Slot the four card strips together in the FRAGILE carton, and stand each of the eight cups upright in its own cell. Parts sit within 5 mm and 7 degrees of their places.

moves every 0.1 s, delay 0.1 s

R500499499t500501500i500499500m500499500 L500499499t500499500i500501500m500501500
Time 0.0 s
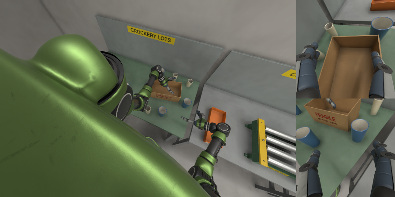C562 R589696318473560575595502532126t500425646i512574647m488574647e562652218 L560691391580559510488532406126t500575645i512426647m488426647e486644321

R502498491496504500500t500509500i500491500m500491500 L498498507503501506500t500491500i500509500m500509500
R506496480490510500500t500512500i500488500m500488500 L495497520507501514500t500488500i500512500m500512500
R511493466483517500500t500511499i500489499m500489499 L491495536512503524500t500489500i500511500m500511500
R515491455478523501500t500510499i500490499m500490499 L487494547516504532500t500489500i500511500m500511500
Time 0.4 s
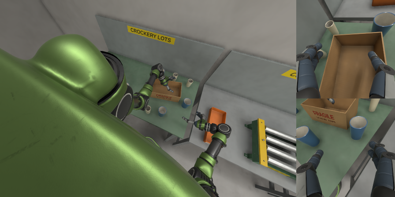C562 R590695315477565573596503527111t500435646i512563647m488563647e561652217 L559691394575565512485534407112t500565646i512436647m488436647e487643323

R518490446476528501500t500511500i500489500m500489500 L482493557519506537500t500489500i500511500m500511500
R519490441476532502500t500512500i500488500m500488500 L475493562521507539500t500489500i500511500m500511500
R521490437479535503500t500512500i500488500m500488500 L465494563521511538500t500489500i500511500m500511500
R522490434482537504500t500512500i500488500m500488500 L452495560519515536500t500489500i500511500m500511500
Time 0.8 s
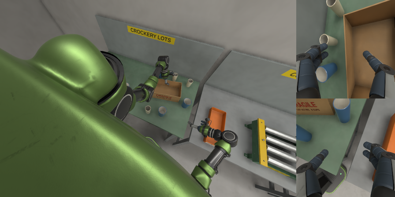C562 R596693299496581558600508496084t500449645i512550647m488550647e553654208 L552691412547585522464542417085t500552646i512449647m488449647e495634334

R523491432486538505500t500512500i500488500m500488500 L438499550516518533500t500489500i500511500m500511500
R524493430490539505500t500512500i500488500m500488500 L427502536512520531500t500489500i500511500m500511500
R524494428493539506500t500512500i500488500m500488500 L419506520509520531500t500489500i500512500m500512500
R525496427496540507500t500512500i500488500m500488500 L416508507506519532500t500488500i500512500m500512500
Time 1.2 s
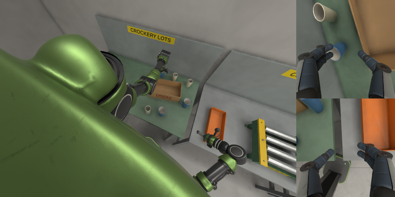C562 R604691277513589543589509455055t500464646i512535647m488535647e542654199 L533691428521593531435537433059t500538646i512463647m488463647e498626343

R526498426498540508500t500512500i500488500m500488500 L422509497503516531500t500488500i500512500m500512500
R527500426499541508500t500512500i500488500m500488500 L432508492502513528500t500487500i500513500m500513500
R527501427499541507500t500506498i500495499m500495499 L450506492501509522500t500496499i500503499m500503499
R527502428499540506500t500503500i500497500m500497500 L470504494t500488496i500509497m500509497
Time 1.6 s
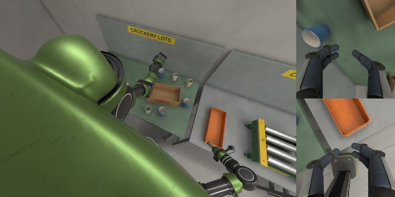C562 R613690255521592533560515422026t500478646i512521647m488521647e531652197 L509694428497594533417515447029t500524646i512477647m488477647e494630340

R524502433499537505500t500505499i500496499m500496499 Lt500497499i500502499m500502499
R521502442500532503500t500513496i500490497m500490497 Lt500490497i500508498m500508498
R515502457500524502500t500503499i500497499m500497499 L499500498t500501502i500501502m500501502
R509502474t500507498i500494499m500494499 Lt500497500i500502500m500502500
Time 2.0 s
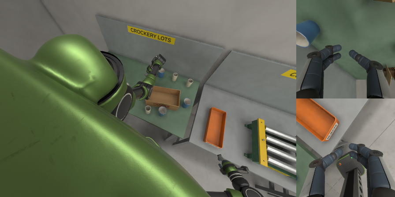C562 R620690234527593524525517405011t500487643i512515645m488515645e525651202 L504694428490594533414508450016t500516643i512483645m488483645e493633337

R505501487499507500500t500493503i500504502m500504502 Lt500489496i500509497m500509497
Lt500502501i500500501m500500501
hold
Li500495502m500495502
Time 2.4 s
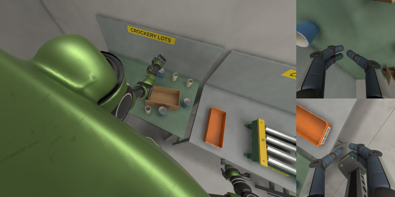C562 R622691230528594521516516403018t500482645i512517646m488517646e524651204 L504695427490594533414508450010t500513644i512486645m488486645e493633337

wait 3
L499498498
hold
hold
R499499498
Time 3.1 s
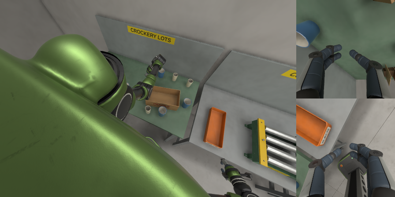C562 R622691230528594520516516403020t500481646i512518646m488518646e523651204 L504694427490594533414508450019t500518645i512482647m488482647e493633337

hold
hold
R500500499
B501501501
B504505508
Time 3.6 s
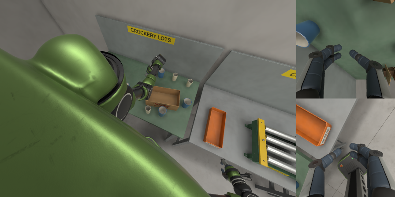C562 R622691230528594520516516403020t500481646i512518646m488518646e523651204 L504694427490594533414508450019t500518645i512482647m488482647e493633337

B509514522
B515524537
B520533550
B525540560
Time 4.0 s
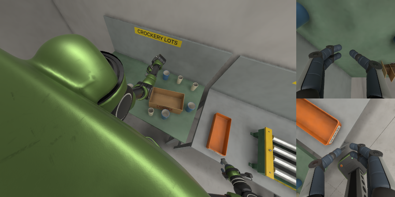C561 R622691231528594521516517403020t500481646i512518646m488518646e522651204 L503693429489593534414508450019t500518645i512482647m488482647e494633338

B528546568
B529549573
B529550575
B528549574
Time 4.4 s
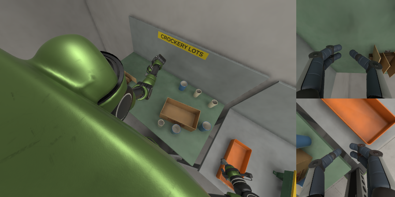C562 R622691229528594520516516403020t500481646i512518646m488518646e522651199 L503695427489594533414508450019t500518645i512482647m488482647e496633333

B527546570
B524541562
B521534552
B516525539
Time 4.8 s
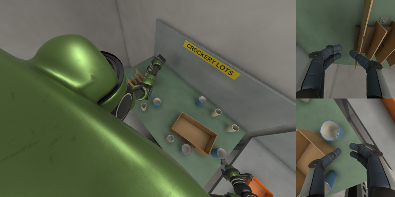C562 R622691229529594520516516403020t500481646i512518646m488518646e523651200 L504695426490594533414508450019t500518645i512482647m488482647e495633333

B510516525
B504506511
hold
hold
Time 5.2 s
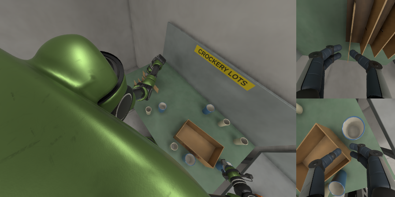C562 R623691228529594520516516403020t500481646i512518646m488518646e524651202 L504695426490594533414508450019t500518645i512482647m488482647e493633334

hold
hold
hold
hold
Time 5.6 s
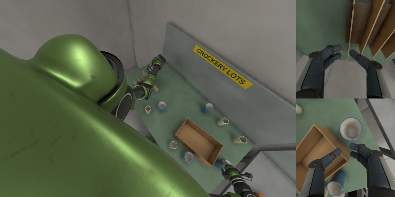C562 R622691230528594520516516403020t500481646i512518646m488518646e523651205 L504694428490594533414508450019t500518645i512482647m488482647e493633338

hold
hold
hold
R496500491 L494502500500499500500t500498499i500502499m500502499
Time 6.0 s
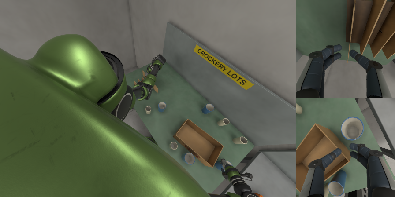C562 R622691230529594520516516403020t500481646i512518646m488518646e524651204 L504694427490594533414508450019t500518645i512482647m488482647e493633337

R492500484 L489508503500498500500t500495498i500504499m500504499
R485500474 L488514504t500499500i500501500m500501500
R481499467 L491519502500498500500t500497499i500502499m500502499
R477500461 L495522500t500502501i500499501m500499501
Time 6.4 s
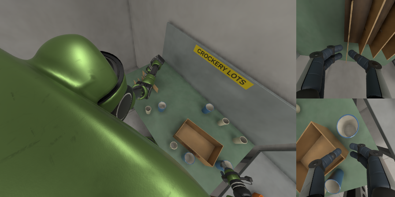C562 R620691225528594521516516403020t500481646i512518646m488518646e522650206 L501697428489594533415508448014t500516645i512484646m488484646e492632338

R477500460 L498524498t500502501
R480500463 L499522498
R484500470 L500519498
R490500480 L500514499
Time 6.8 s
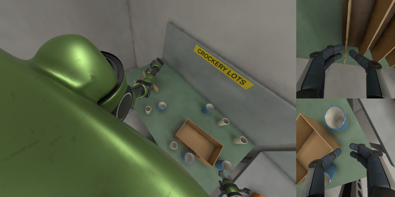C562 R613691213529593521516517403020t500481646i512518646m488518646e519649213 L500705428489594533415508448017t500517645i512484647m488484647e493631340

R494500489 L500510499
hold
hold
hold
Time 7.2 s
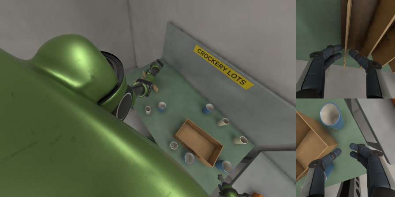C562 R611691210529594520516516403020t500481646i512518646m488518646e520649216 L500708428489594533415508448017t500517645i512483647m488483647e493630341

hold
Lt500496500i500505500m500505500
Lt500495500i500506500m500506500
Lt500495500i500506500m500506500
Lt500495500i500506500m500506500
Lt500495500i500506500m500506500
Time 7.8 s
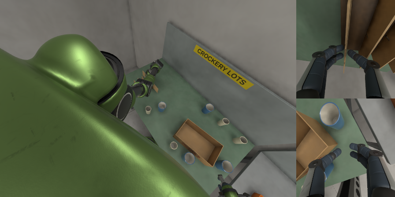C562 R611691210528594520516516403020t500481646i512518646m488518646e520649216 L500708428489594533415508448007t500513645i512489647m488489647e493630341

Lt500495500i500506500m500506500
L500498499t500499499i500502499m500502499
L500492499t500491495i500507496m500507496
L500484499t500483491i500513493m500513493
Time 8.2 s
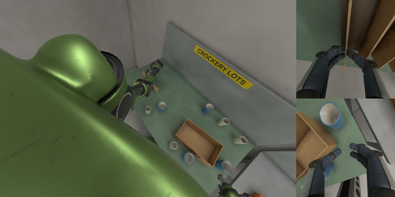C562 R611691210528594520516516403020t500481646i512518646m488518646e520649216 L500708428489594533415508448000t500510646i512493648m488493648e493630341

L500471499t500478487i500517491m500517491
L501458498500501500500t500479488
L509444497501504500500t500480489
L521436495500508500500
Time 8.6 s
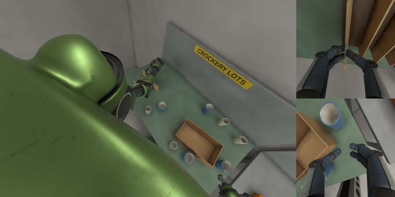C562 R611691210528594520516516403020t500481646i512518646m488518646e520649216 L501701428489594533415508448000t500508644i512494646m488494646e492632339

L541444493500515500500i500517491
L560458491500522500500
L575476489500528500500
L581488488501531500500
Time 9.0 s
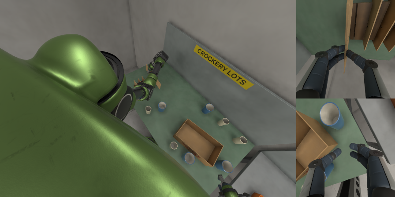C562 R611691210529594520516516403020t500481646i512518646m488518646e520649216 L511684427494594534409509460000t500508644i512494646m488494646e496633336

L584495485500533500500
L583498482500535500500
L580498475500537499500
L576499467500540499500
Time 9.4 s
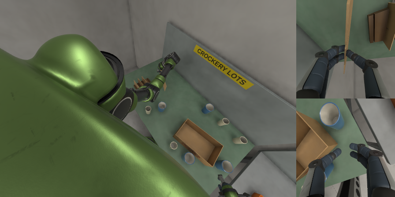C562 R611691210528594520516516403020t500481646i512518646m488518646e519649216 L537681424505594534401508493000t500508644i512494646m488494646e504632333

L570499459500542499500
L563499453501544499500
L556499448501544499500
L550499444500544499500
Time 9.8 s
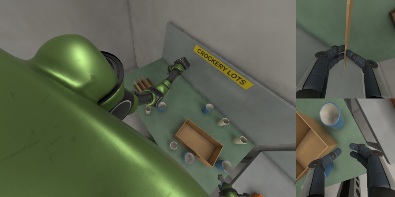C562 R611691210528594520516516403020t500481646i512518646m488518646e519649216 L560681413520594528407509536000t500508644i512494646m488494646e509635325

L544499440500544499500
L540499438500544499500
L535499435500544499500
L532499433500544500500
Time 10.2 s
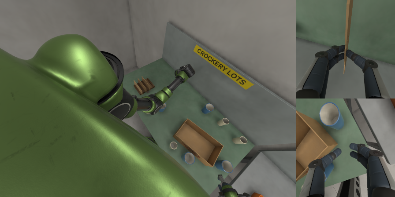C562 R611691210528594520516516403020t500481646i512518646m488518646e519649216 L576681395532594516435509575000t500508644i512494646m488494646e507641315

L529499431500544500500
L526499429499544500500
L523499427499544499500
L520499425499544499500
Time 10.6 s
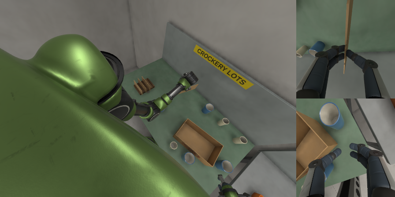C562 R611691210528594520516516403020t500481646i512518646m488518646e519649216 L586681373535594499477510597000t500508644i512494646m488494646e503645306

L518499422499543499500
L517499420499541500500
L515499417500536500500
L514500415500530500500
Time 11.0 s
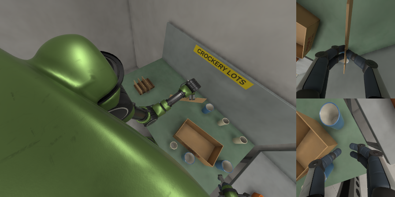C562 R611691210528594520516516403020t500481646i512518646m488518646e519649216 L593681349531594483523511597000t500508644i512494646m488494646e499648299

L512500414499522499500
L511500414499516499500
L509499414499511500500
L508499413499508500500
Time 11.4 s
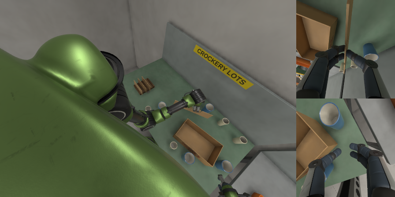C562 R611691210528594520516516403020t500481646i512518646m488518646e519649216 L597681322525594475549510586000t500508644i512494646m488494646e496650292

L507499413499506500500
L507500414
L506500416
L506499419
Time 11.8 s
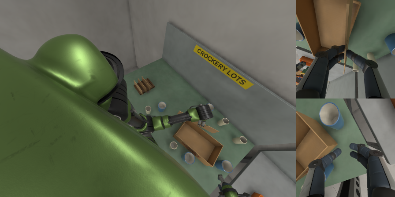C562 R611691210528594520516516403020t500481646i512518646m488518646e519649216 L600681295522594473556511582000t500508644i512494646m488494646e495651285

L505499431
L503499445
L502499465t500481490m500518491
L500499481
